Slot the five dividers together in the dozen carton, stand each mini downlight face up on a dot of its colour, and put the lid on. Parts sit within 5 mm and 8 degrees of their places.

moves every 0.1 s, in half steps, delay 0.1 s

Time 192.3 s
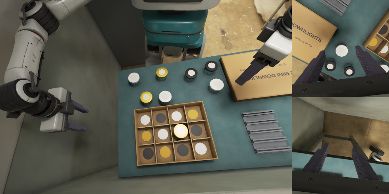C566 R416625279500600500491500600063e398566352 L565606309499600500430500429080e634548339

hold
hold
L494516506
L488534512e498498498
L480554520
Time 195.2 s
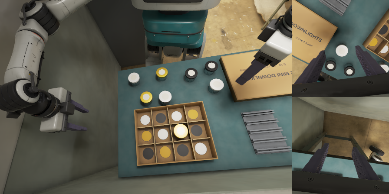C566 R416625279500600500491500600063e398566352 L566606309500600500430500429080e634547339

L494516506
L488532512
L480554520
L472570526
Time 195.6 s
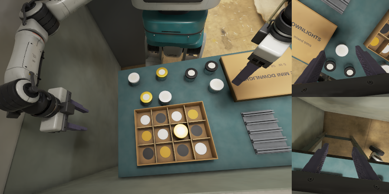C566 R416625279500600500491500600063e398566352 L564611311500600500430500429080e634547338

L469584531e482506474
L469592531
L474586526
L480574520
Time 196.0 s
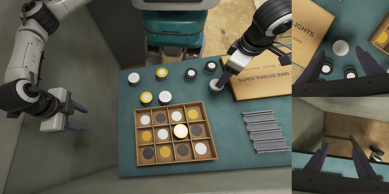C566 R416625279500600500491500600063e398566351 L557630318501600500430501429080e630549332

L488556512
L494538506
L498520502
L500506500498502500500
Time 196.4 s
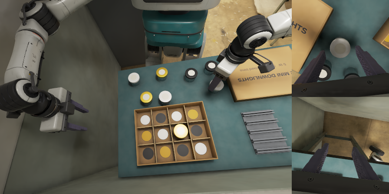C566 R416625279500600500491500600063e398566351 L555641320500600500430500429080e627553327

hold
L500498500500500500500
hold
hold
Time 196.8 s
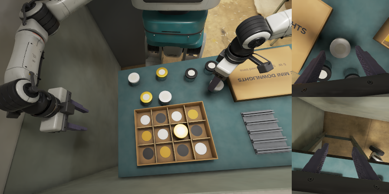C566 R416625279500600500491500600063e398566352 L555641320500600500429500429080e627553327

L506486494
L510468488e514484518
L516446484
L522428480
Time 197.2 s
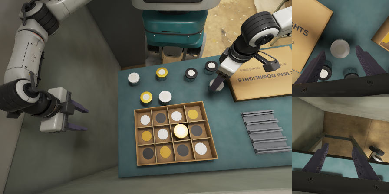C566 R416625279500600500491500600063e398566351 L556636318500600500429500429080e628552329

L528414474
L530406471
L528412474
L522426478
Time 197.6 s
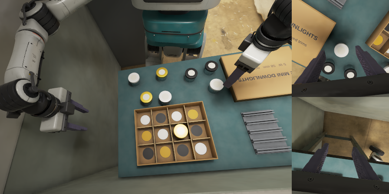C566 R416625279500600500491500600063e398566352 L562617313500600499429499429080e633549336

L516446482e502484510
L512464488e502486508
L506482494
L502494498
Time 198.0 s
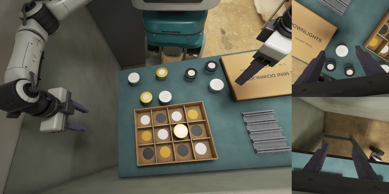C566 R416625279500600500491500600063e398566352 L566606309500600500429500429080e634547339

hold
hold
L494516506
L488534512
L480554520
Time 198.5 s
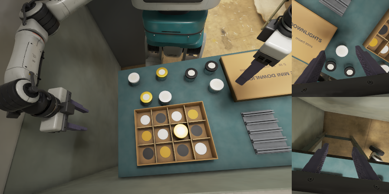C566 R416625279500600500491500600063e398566352 L565607310500600500429500429080e634546339

L472570526
L469584533
L469592533e481506470
L472586526
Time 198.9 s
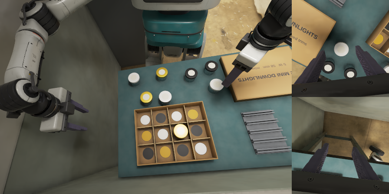C566 R416625279500600500491500600063e398566351 L560622315501600500429500429080e632549334

L480574520
L488556512
L496538506
L498520500
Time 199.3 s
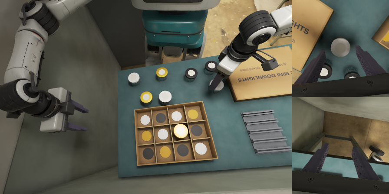C566 R416625279500600500491500600063e398566351 L555638320501600500429500429080e627551328

L500506500
hold
hold
L504484494
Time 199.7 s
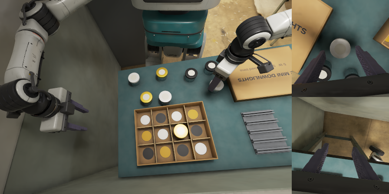C566 R416625279500600500491500600063e398566351 L555641320500600500429500429080e627552327

L510468490
L516448484
L522430478
L526414474e525480536
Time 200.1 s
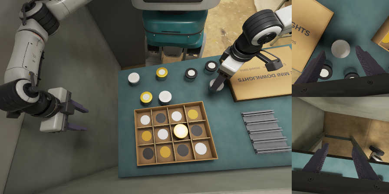C566 R416625279500600500491500600063e398566352 L557634318500600499429500429080e630551331

L530406471e519478534
L528410474
L524424478
L518446484
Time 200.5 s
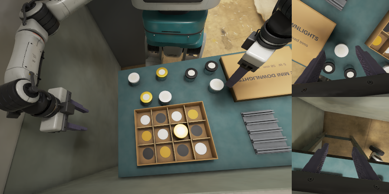C566 R416625279500600500491500600063e398566352 L563615312500600499429499429080e634548338

L510464490
L506482494
hold
hold
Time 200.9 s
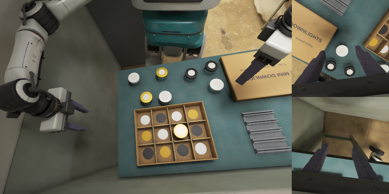C566 R416625279500600500491500600063e398566352 L566606309500600500429500429080e634546339

hold
L494516506
L486534512
L478554520
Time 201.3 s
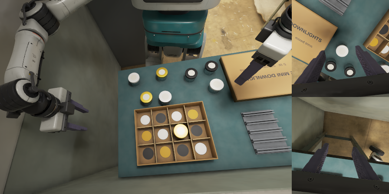C566 R416625279500600500491500600063e398566352 L565608310500600500429500429080e634547339

L472570526e492504484
L469584531e486504476
L469590531e479510468
L472586526e479516466
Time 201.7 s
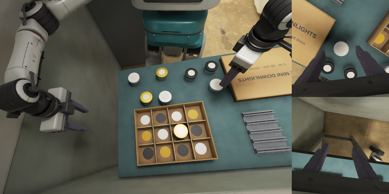C566 R416625279500600500491500600063e398566351 L559624316501600500429500429080e632548335

L480574520e481516470
L488556510500498502500e488514480
L494538506
L498520502
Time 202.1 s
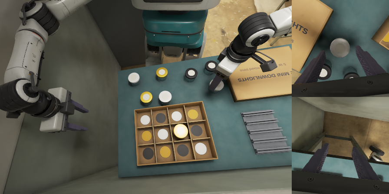C566 R416625279500600500491500600063e398566351 L555639320500600500430500429080e627551328

hold
hold
hold
L504484494
L510468490
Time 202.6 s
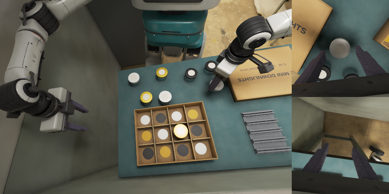C566 R416625279500600500491500600063e398566351 L555641320500600500430500429080e627552327

L518446484
L522430480
L526414474
L530406471e517480532
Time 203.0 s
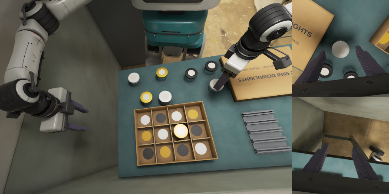C566 R416625279500600500491500600063e398566351 L558630316500600500430499429080e631550333

L528412474
L524424478
L518444482
L512464488
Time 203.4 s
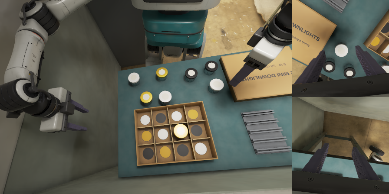C566 R416625279500600500491500600063e398566352 L564611311499600500430499429080e634547339

L506484494
hold
hold
L494514506
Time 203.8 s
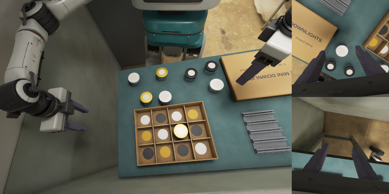C566 R416625279500600500491500600063e398566352 L566606309500600500430500429080e634546339

L486532512
L478554520
L472570526e490506482
L469586533e484504476
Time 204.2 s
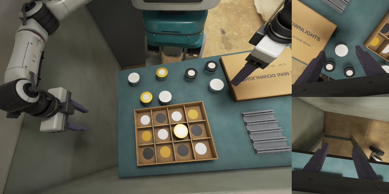C566 R416625279500600500491500600063e398566352 L563612312500600500430500429080e633547337

L469592533e477508468
L474586526
L480574520
L488556512
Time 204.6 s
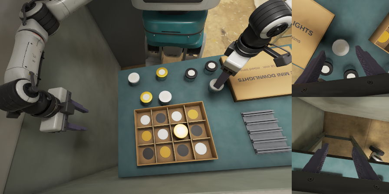C566 R416625279500600500491500600063e398566351 L557632318501600500430500429080e629549331

L494538504
L498520502
L500506500
L500500500500502500500
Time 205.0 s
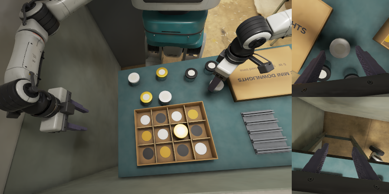C566 R416625279500600500491500600063e398566351 L555641320500600500430500429080e626552327

hold
hold
L506484494
L512466490
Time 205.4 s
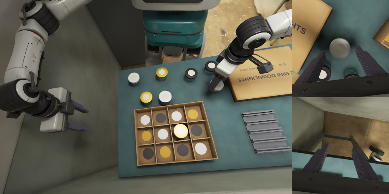C566 R416625279500600500491500600063e398566351 L555641320500600500429500429080e626552327

L516446484
L522430480e521480532
L526414474
L530406471
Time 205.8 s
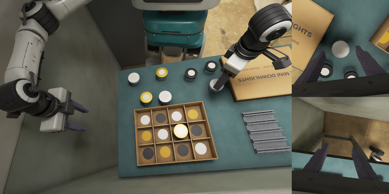C566 R416625279500600500491500600063e398566351 L558630317500600500429500429080e631550333

L528412474
L524424478
L518444482
L510464488
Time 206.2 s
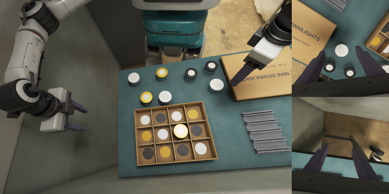C566 R416625279500600500491500600063e398566352 L564611311500600500429499429080e634547339

L506482494
L502496498
hold
hold
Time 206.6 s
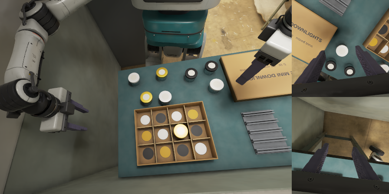C566 R416625279500600500491500600063e398566352 L566606309500600500429500429080e634546339

L494516506e498496500
L488534512
L478552520
L472570526
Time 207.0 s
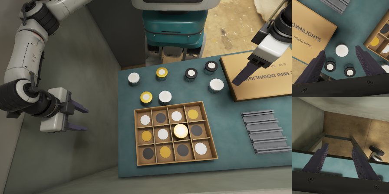C566 R416625279500600500491500600063e398566352 L564611311500600500429500429080e634546339

L469586531
L469592533e479508468
L474584526e477508468
L480572520e477514470
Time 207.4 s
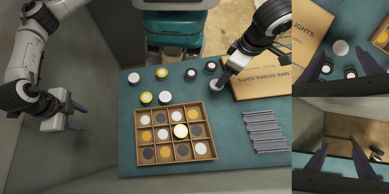C566 R416625279500600500491500600063e398566351 L557629318501600500429501429080e630548332

L488556512e484516478
L494540504e494512488
L498520500
hold
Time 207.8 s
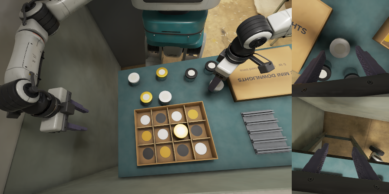C566 R416625279500600500491500600063e398566351 L555641320500600500429500429080e626551327

hold
L504484496
L510466490
L518446484500498500500
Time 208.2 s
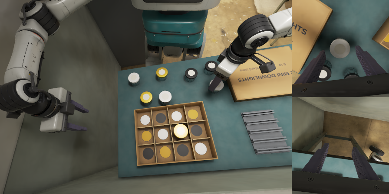C566 R416625279500600500491500600063e398566352 L555638319500600500429500429080e627551328

L522430480
L526414474
L529406469
L528412474e512482526
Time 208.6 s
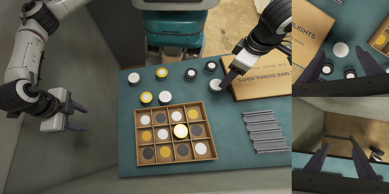C566 R416625279500600500491500600063e398566352 L561622314500600500430499429080e632549335

L524426478e506480518
L518446482
L512464488
L506482494
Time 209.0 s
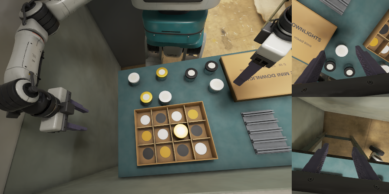C566 R416625279500600500491500600063e398566352 L565607310500600500430500429080e634546339

hold
hold
hold
hold
L494514506
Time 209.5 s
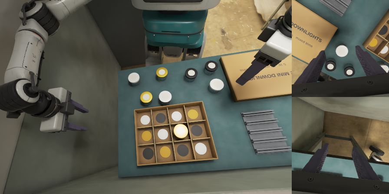C566 R416625279500600500491500600063e398566352 L566606309500600500430500429080e634546339

L486532512
L478554520
L472570526
L469584533e486506476
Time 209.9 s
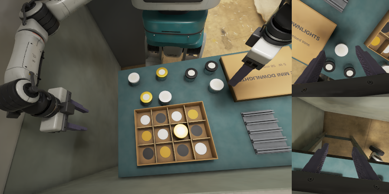C566 R416625279500600500491500600063e398566352 L562615312500600500430500429080e633547338

L469592533e481506470
L474586526
L480574520
L488556512
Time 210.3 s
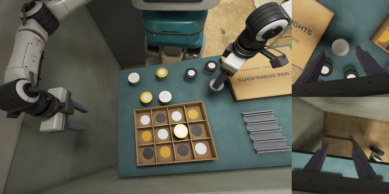C566 R416625279500600500491500600063e398566352 L556634319501600500430500429080e629548331

L494538506
L498518500
L500506500
hold
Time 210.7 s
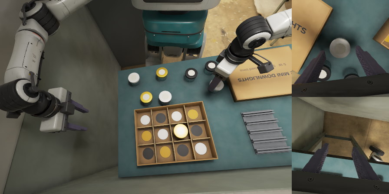C566 R416625279500600500491500600063e398566351 L555641320500600500430500429080e626551327

hold
L506484494
L510466490
L516446484
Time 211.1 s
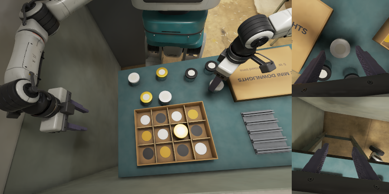C566 R416625279500600500491500600063e398566352 L556638319500600500430500429080e627551328

L522430478e525482534
L528414474e523478538
L530406471
L526412474
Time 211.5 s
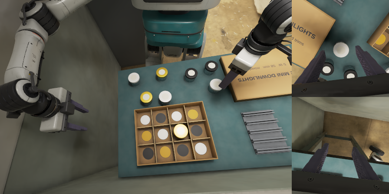C566 R416625279500600500491500600063e398566352 L561622314500600500430500429080e632548335

L524424478
L518444484
L512464488
L506482494
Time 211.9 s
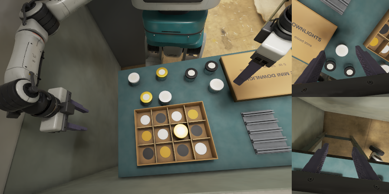C566 R416625279500600500491500600063e398566352 L565607310500600500430500429080e634546339

L502496498
hold
hold
hold
L494516506
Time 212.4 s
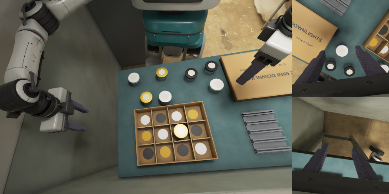C566 R416625279500600500491500600063e398566352 L566606309500600500430500429080e634546339

L486534512
L480554520
L472570526e490506482
L469584531e484502476
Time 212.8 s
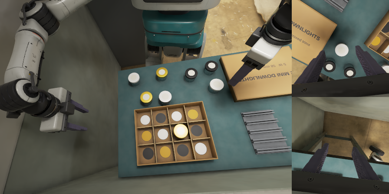C566 R416625279500600500491500600063e398566352 L562615313500600500430500429080e633547338

L469590531e477506468
L474586526e477514466
L480574520e477516468
L488556512
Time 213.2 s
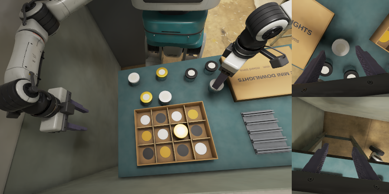C566 R416625279500600500491500600063e398566351 L556634319501600500430501429080e629548331

L494538506
L498520502
hold
hold
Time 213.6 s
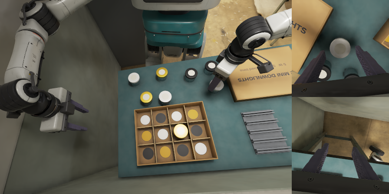C566 R416625279500600500491500600063e398566351 L555641320500600500430500429080e626551327

L500498498
L502496498
L504484494
L510468490
L516448484
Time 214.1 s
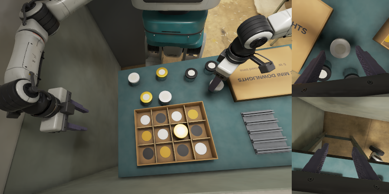C566 R416625279500600500491500600063e398566352 L555639319500600500430500429080e627551328

L522430480
L528414474e523482536
L530406471e519480534
L526412474e512482526
